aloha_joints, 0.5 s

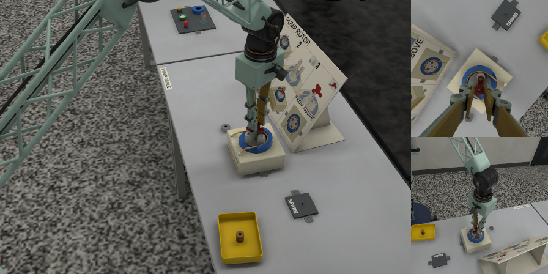R joints -33 55 77 0 48 -88, 817 506 151, 0 0 -100, -86 -51 0, 23. Torso joints 207. Camera 437 -581 1140, 14 72 -68, 97 -22 -3
[-0.571, 0.960, 1.346, 0.002, 0.839, -1.532, 0.13, 0.207]

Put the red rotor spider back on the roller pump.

[-0.570, 0.979, 1.353, 0.003, 0.811, -1.533, 0.00, 0.207]
